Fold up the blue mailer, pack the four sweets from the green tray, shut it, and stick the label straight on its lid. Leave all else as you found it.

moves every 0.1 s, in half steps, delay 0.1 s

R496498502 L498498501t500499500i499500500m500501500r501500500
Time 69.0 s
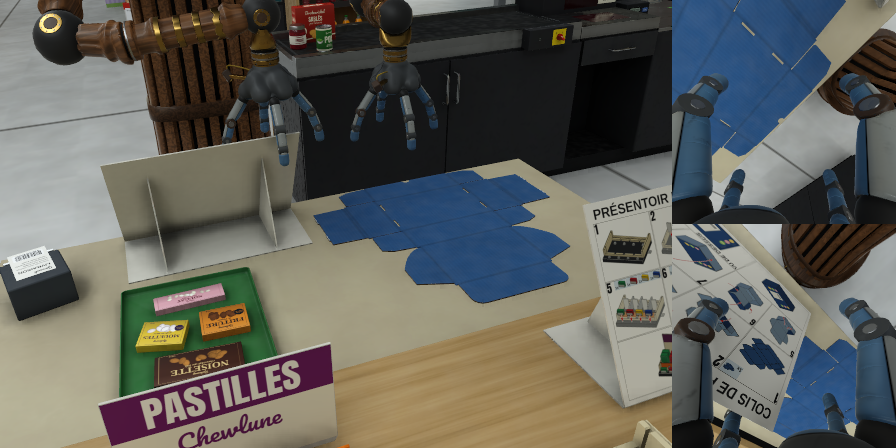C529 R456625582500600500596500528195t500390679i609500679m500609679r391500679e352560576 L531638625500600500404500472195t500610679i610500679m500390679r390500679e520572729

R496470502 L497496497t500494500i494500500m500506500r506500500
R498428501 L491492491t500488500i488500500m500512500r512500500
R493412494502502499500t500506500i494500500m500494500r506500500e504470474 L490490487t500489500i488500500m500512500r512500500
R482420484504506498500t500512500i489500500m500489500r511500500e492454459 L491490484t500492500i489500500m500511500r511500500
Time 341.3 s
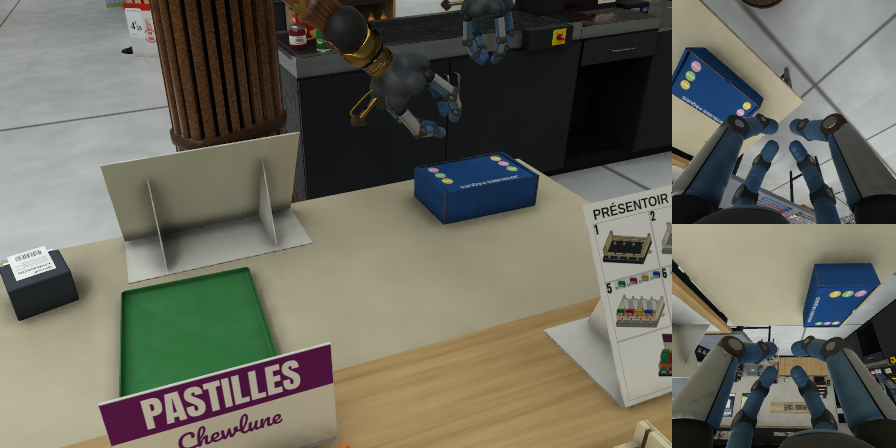C529 R546604546568571520527450582035t500473679i528500679m500527678r472500679e417488539 L598602661512599493470510595029t500525679i525500679m500476679r476500679e586543770

hold
hold
hold
L499498503
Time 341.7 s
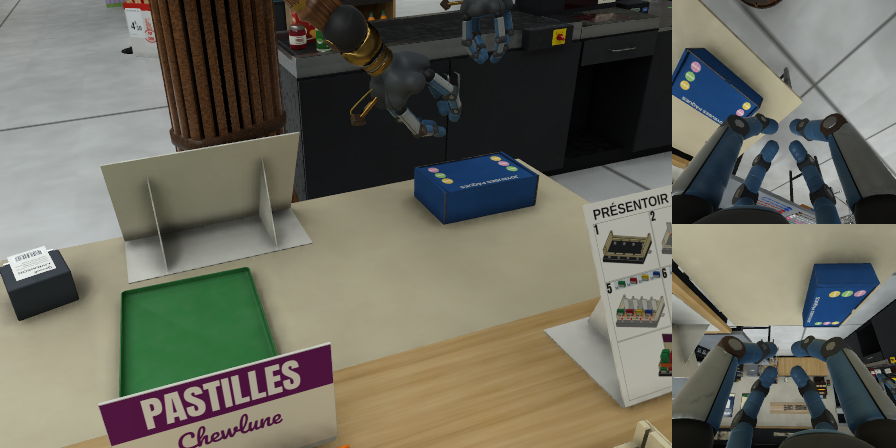C529 R546604547568571520528450582035t500473679i528500679m500527678r472500679e418487539 L598602661513599493470510595029t500525679i525500679m500476679r476500679e586543770

L500498504
hold
hold
hold
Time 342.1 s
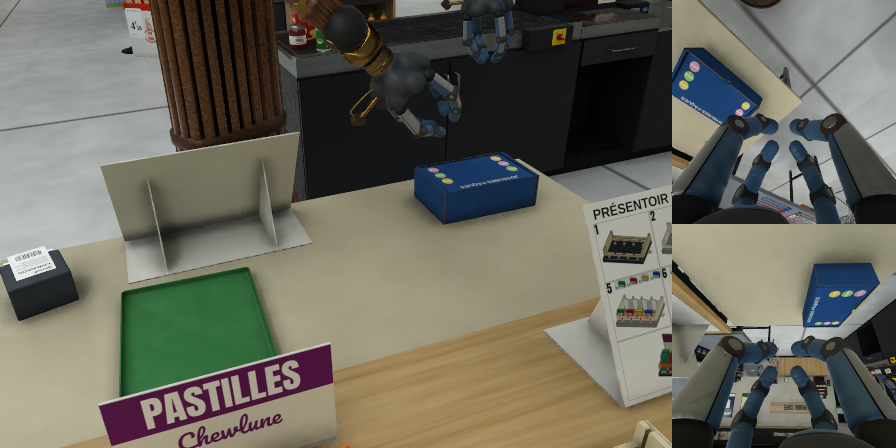C529 R546604547568571520528450582035t500473679i528500679m500527678r472500679e418487539 L598602661513599493470510595029t500525679i525500679m500476679r476500679e586543770

B500500499
B500500493
L496498500 B499500485
B499499478
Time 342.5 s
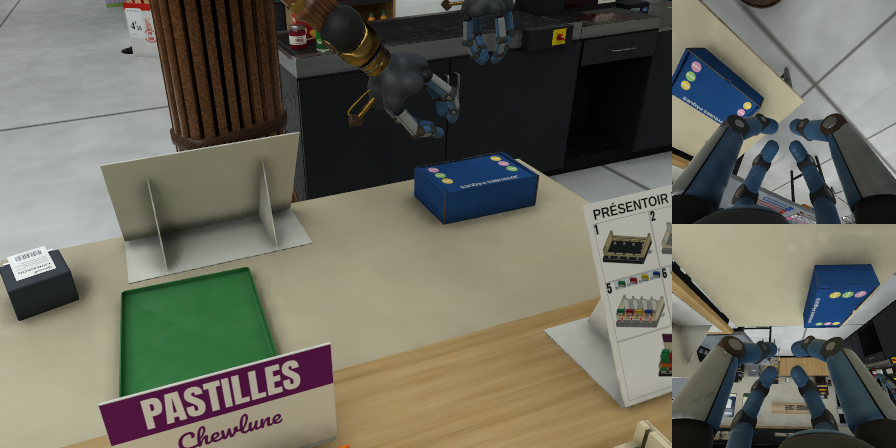C529 R544604545568571519529450582035t500473679i528500679m500527678r472500679e416487539 L598602659512599493472510595029t500525679i525500679m500476679r476500679e586543769

B499499471
B498499463
B498499455
B498499449
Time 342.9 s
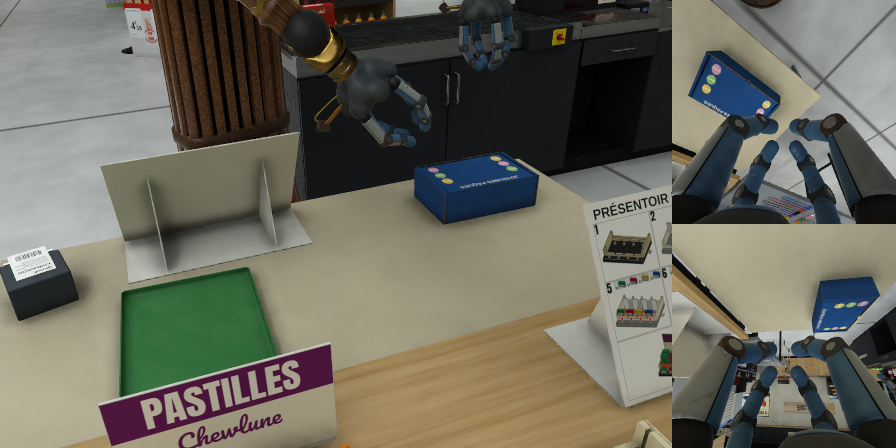C529 R527604534569571512537450578035t500473679i528500679m500527678r472500679e401487541 L592602642512599492481510598029t500525679i525500679m500476679r476500679e591543754

B498499443
B497499438
B497499433
B497498428
